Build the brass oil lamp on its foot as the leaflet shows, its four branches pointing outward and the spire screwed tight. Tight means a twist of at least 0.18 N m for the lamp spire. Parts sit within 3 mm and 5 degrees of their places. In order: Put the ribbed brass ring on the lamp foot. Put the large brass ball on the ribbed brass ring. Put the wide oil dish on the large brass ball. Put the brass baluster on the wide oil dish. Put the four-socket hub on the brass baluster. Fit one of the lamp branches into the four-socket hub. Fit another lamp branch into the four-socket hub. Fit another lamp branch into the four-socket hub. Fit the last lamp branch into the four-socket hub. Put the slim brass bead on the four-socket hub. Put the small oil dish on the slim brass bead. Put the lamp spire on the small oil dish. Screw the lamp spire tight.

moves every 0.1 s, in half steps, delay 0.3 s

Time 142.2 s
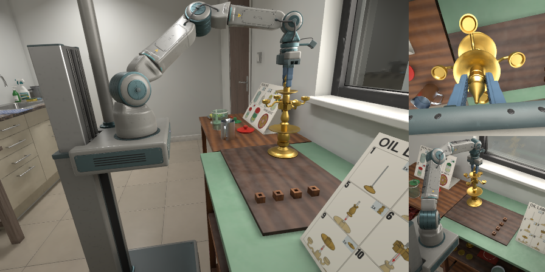C520 R586525474500600501502501400028e499458480

R500500500500484500500
R500500500500458500500
R500500500500428500500
R500500500500402500500
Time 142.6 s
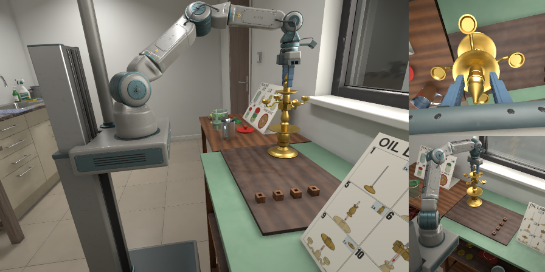C520 R586525473500600501502501400041e499458479

R500498500500386500500
R500500500500382500500e501486482
R500500500500380500500
R500500500500380500500
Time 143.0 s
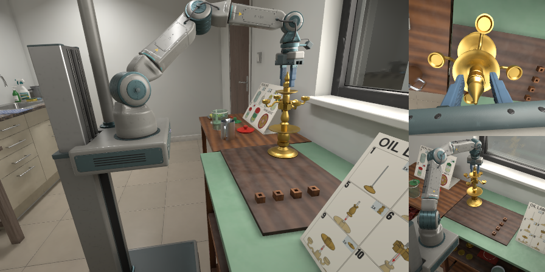C520 R586525473500600500545500411041e499457477

R500500500502380500500
R500498500502382500500
R500498500500382500500
R500500500500382500500
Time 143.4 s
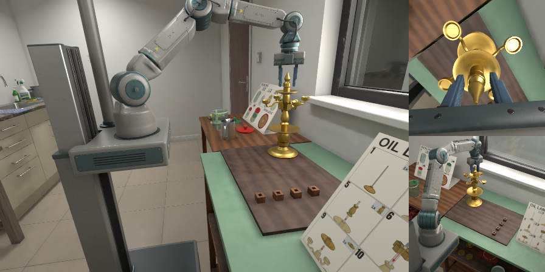C520 R587525473500600500597500474041e499454472

R500500500500380500500
R498500500502380500500
R498500500500380500500e503494480
R500500498500382500500
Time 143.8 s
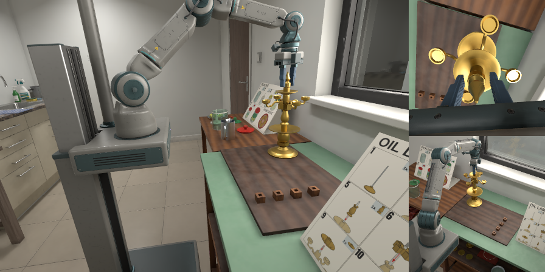C520 R587525473500600500584500554041e500451467

R500500500500382500500
R500498500500382500500
R500500500500380500500
R500500500500380500500
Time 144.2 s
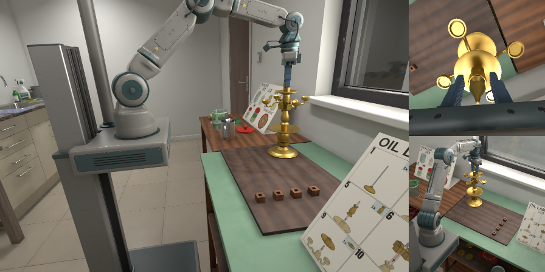C520 R586525473501600500526500597041e501450462

R500500500500382500500
R498500500500382500500
R498500500500380500500
R500500500500380500500
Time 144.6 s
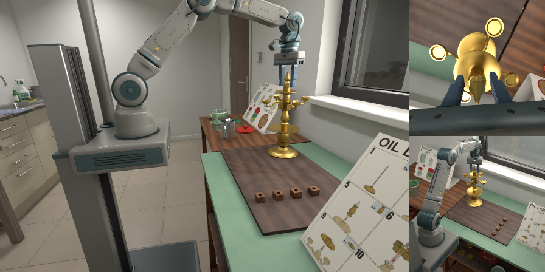C520 R587525473501600500437501578041e502449456

R500498500500382500500
R500500500500382500500e506502483
R500500500500380500500
R500500500500380500500
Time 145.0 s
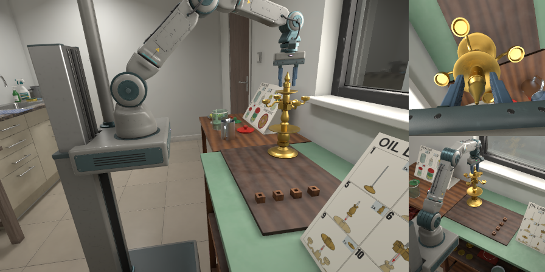C520 R587525473501600500401501516041e503449451

R500500498500382500500
R500500498500382500500
R500500500500388500500
R500500502500402500500
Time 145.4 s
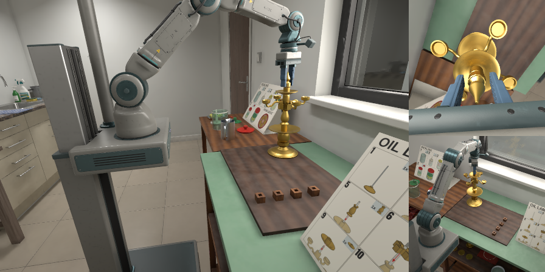C520 R587525473501600500429501430041e504449447

R500500500500422500500
R500500500500440500500
R500500500500462500460
R500500500500482500500
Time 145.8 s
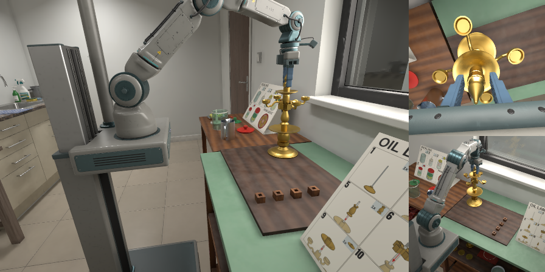C520 R587525473501600500491500400041e506450442

hold
hold
hold
hold
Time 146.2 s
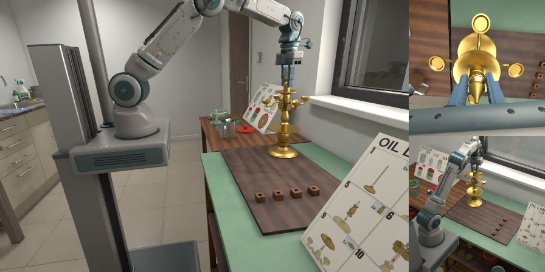C520 R587525473501600500528500404028e506451440

R500500498500528500500
R500500498500560500500
R500500498500590500500
R500500498500608500500
R500500498500618500500
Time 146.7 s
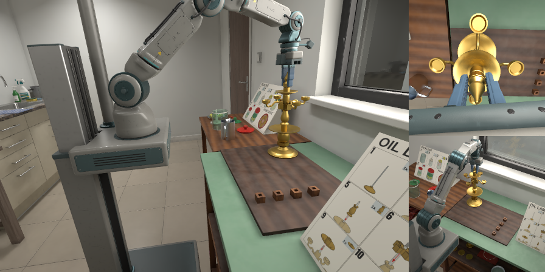C520 R587525473501600500517500401028e506451440

R500500498500620500500
R500500498500618500500
R500500498500618500500
R500500498500620500500
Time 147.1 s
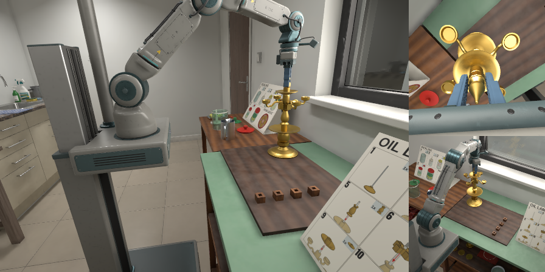C520 R587525473501600500445500417028e505450444

R500500498500620500500
R500500498500620500500e492500533
R500500498500618500500
R500500498498618501500
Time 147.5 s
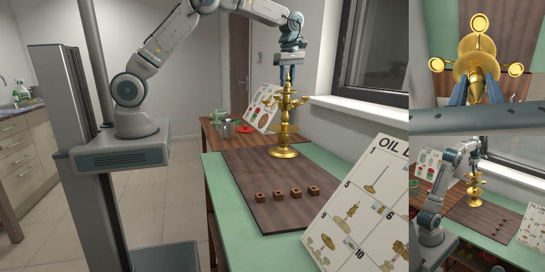C520 R587525473501600500401501485028e504449449

R500500498498620501500
R500500498500620500500
R500500498500620500500
R500500498500620500500
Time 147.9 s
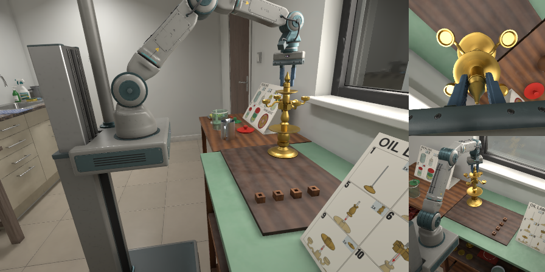C520 R586525473500600500422500563028e502449455

R500500498500620500500
R500500498500618500500
R500500498500618500500
R500500498500620500500
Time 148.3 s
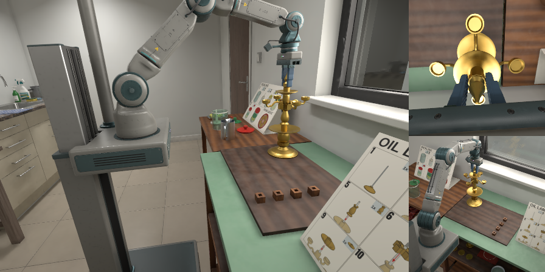C520 R586525474501600500495500600028e501450460

R500500498500620502500
R500500498500620502500
R500500498498618500500
R501500496498618500500
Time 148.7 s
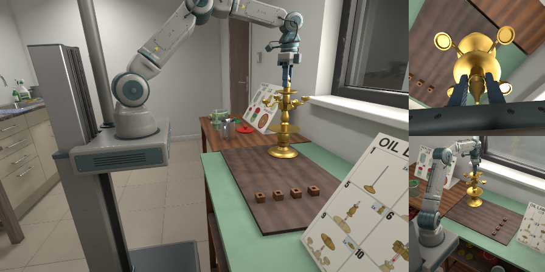C520 R586525474501600501571499570028e500451465

R501500496498620500500e498514532
R500500498500620500500
R500500498500620502500
R500500498500618502500
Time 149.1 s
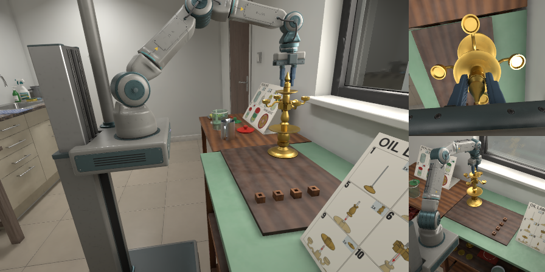C520 R586525474501600501600499495028e499453470

R500500498500616502500
R500500498498606500500
R500500498498590500500
R500500498500568500500
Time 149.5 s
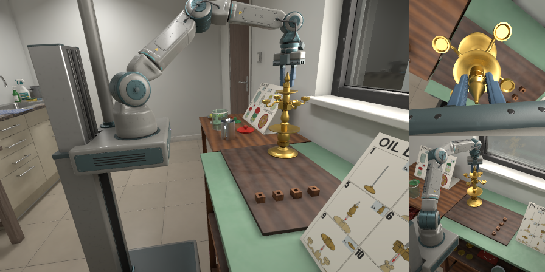C520 R586526474500600501563500423028e499455475

R500500498500550500500
R500500498500528500500
hold
hold
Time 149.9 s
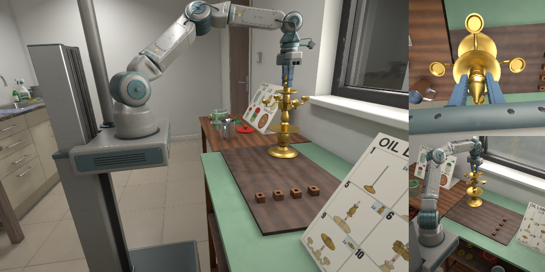C520 R586526474500600501510501401028e499458479

R500500498500500500513
hold
hold
hold
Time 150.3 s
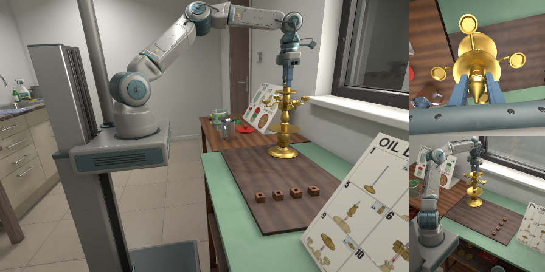C520 R586526474500600501502501400028e499458479

R500500500500494500500
R500500500500470500500
R500500500500442500500e500496494
R498500500500414500500
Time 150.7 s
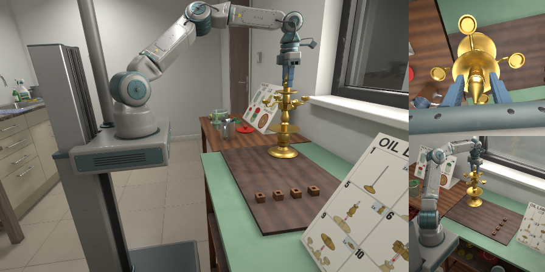C520 R587526473500600501502501400041e499458479

R498500500500394500500
R500498500500382500500
R500500498500380500500
R500500500500380500500
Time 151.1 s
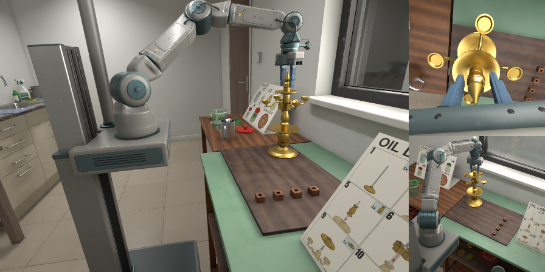C520 R586526473500600500545500411041e499457478

R500500500500382500500
R500498500500382500500
R500498500500380500500
R500500500500380500500
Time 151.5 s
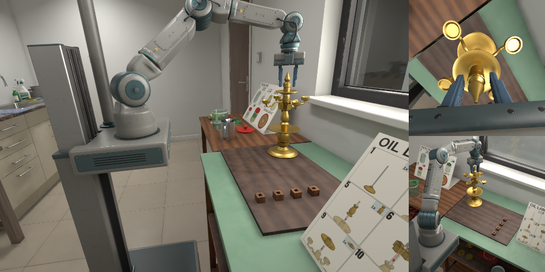C520 R586526473500600500597500474041e499454472

R500500500502382500500e503492480
R500500500502382500500
R500500500500380500500
R500500500500380500500
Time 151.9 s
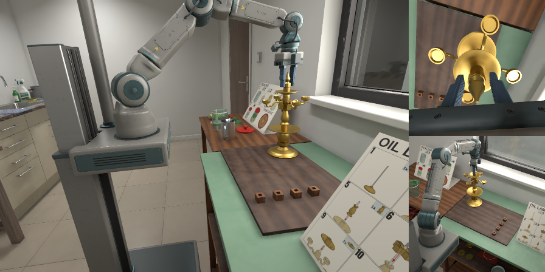C520 R587525473501600500584499555041e500452467

R498500500500382500500
R500500500500382500500
R500500500500380500500
R500500500500380500500
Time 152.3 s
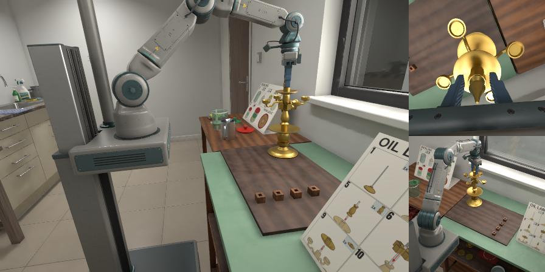C520 R587525473500600500516500599041e501450462

R500500498500380500500
R498500500500382500500
R500498500500382500500
R500498500500382500500
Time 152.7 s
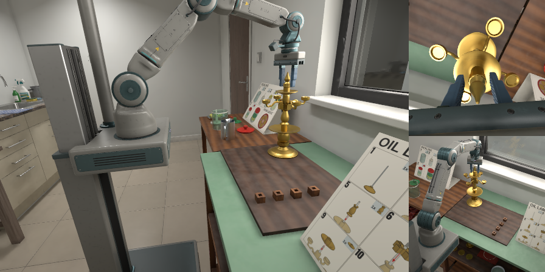C520 R587525473501600500437500578041e502449457

R500500498500380500500
R500502500500380500500e504502483
R500500500500380500500
R500500502500382500500
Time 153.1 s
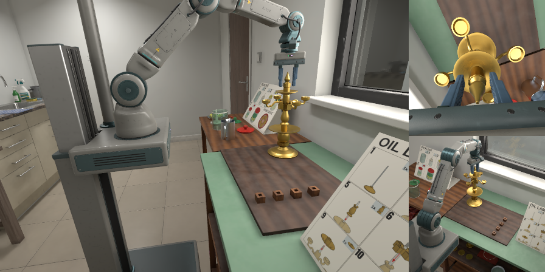C520 R587525473501600500400501506041e503449452

R500500500500382500500
R500500498500380500500
R500500498500382500500
R500500500500396500500
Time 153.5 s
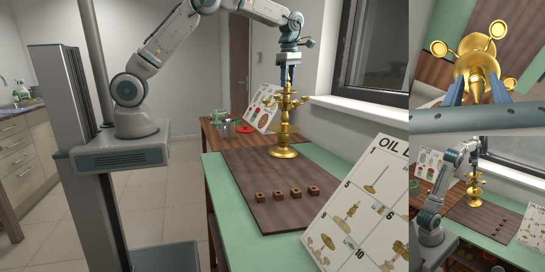C520 R587525473501600500429500430041e504450447

R500500500502412500500
R500498500502432500500
R500498500500450500460
R498500500500472500500
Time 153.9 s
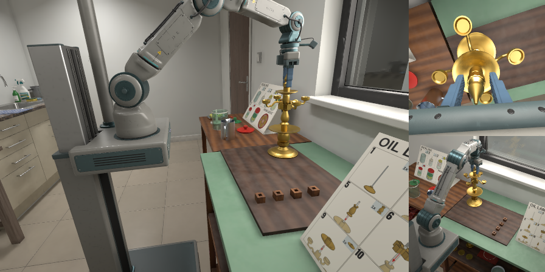C520 R587525473501600500498500400041e506450442

hold
hold
hold
hold
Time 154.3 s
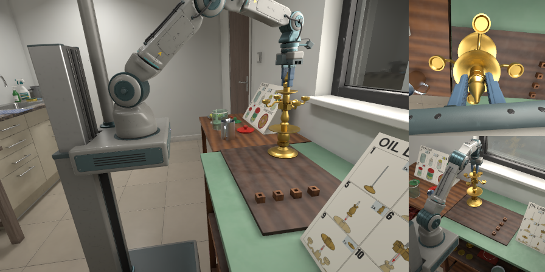C520 R587525473501600500529500404028e507451440

R499502498500528500500
R499502498500560500500
R499502498500590500500
R499502498500608500500
R499502498500616500500
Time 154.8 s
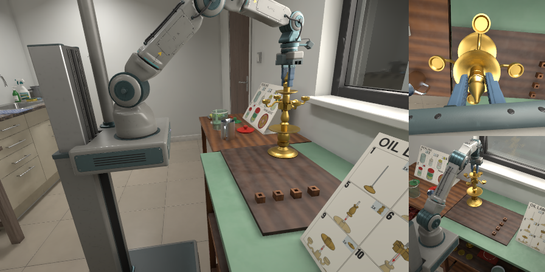C520 R587525473501600500524500403028e506451440

R499502498500620500500
R499502498500620500500
R500502498500620502500
R500502498500620502500
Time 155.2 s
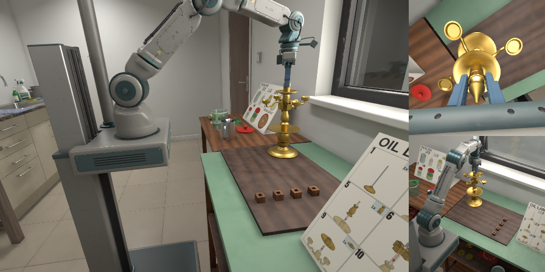C520 R587525473501600500466501406028e505450444

R500502498500620502500
R500502498498618501500
R500502498498618501500e492500533
R500502498498618501500
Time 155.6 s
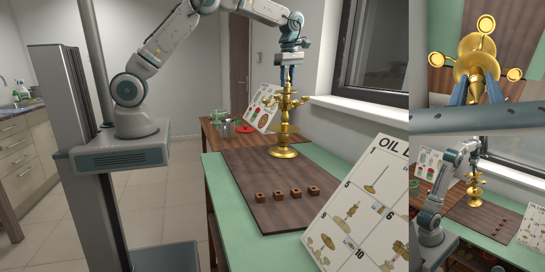C520 R587525473501600501404501471028e504449449

R500502498500618500500
R500502498500618500500
R500502498500618500500
R500502498500616500500
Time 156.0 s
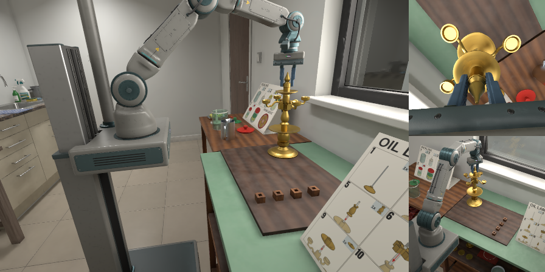C520 R586525473501600500414500551028e502449455

R500502498500616502500
R500502498500618502500
R500502498500618500500
R500502498498618500500
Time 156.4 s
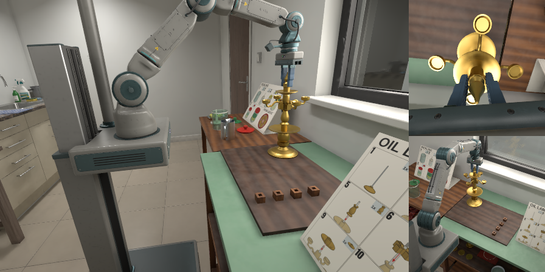C520 R586525473501600501479500598028e501449459

R500502498498618500500
R501502496498618500500
R501502496500618500500e496514532
R501502496500616502500
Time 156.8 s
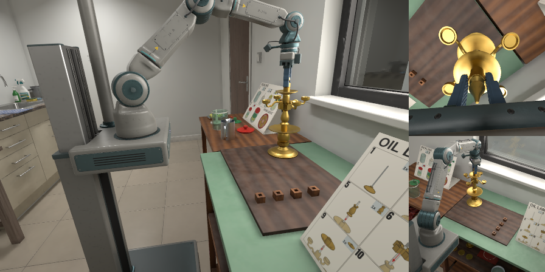C520 R586525474500600501557499582028e500450464

R501502496498616501500
R501502496498618501500
R501502496498618501500
R501502496498618500500
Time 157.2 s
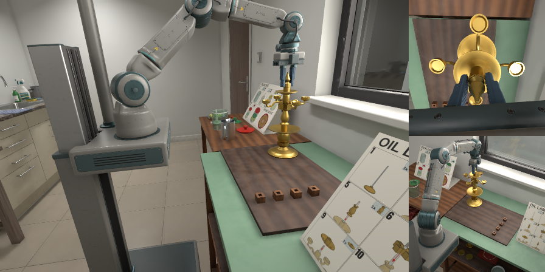C520 R586526474501600501599499513028e499453470

R500502498500616500500
R500502498500604500500
R500500500500486500500
hold
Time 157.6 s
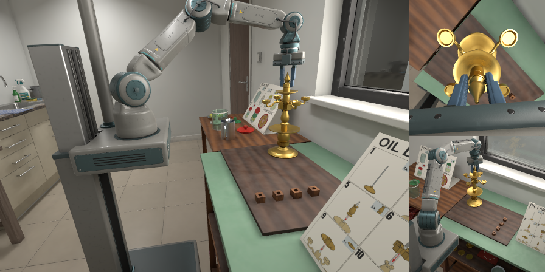C520 R586526474500600501584500445028e499455475

hold
hold
R500500498
R500500498500498500527
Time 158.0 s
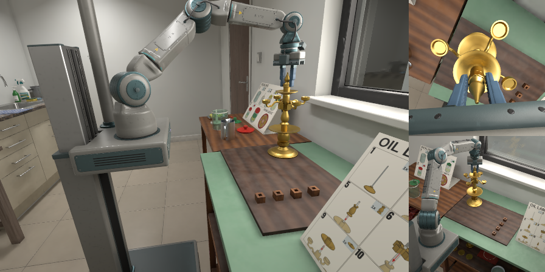C520 R586526474501600500567500426028e499456475

hold
hold
hold
R500496502
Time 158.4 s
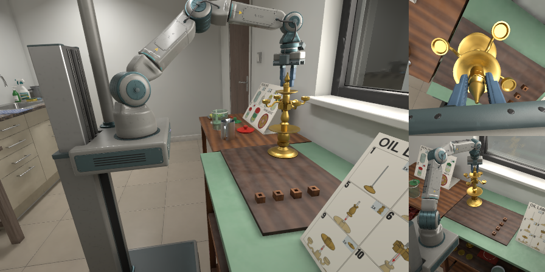C520 R586526474501600500567500426028e499456475

R500476500
R500454500
R499448498
R495456497
